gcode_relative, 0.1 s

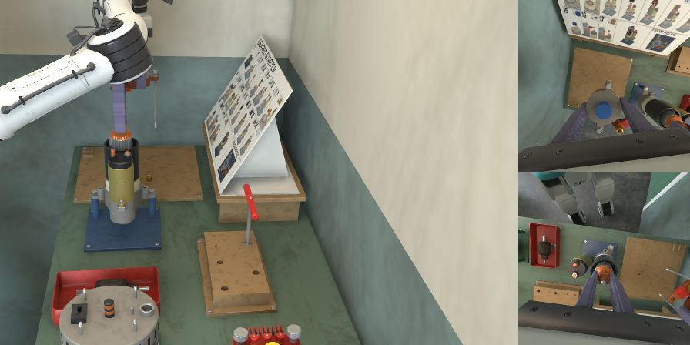R 450 1 252, 0 0 -100, 44 90 0, 27. L 570 186 278, 0 0 -100, -9 -100 0, 75. Base. Camera -68 -1226 846, 52 71 -47, 82 -56 7

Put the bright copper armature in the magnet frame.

T1 G91 G1 X0.2 Y0.5 Z-2.2 A0.0 B0.0 C0.0 S0.0
T2 G91 G1 X0.0 Y0.0 Z0.0 A0.0 B0.0 C0.0 S65.4
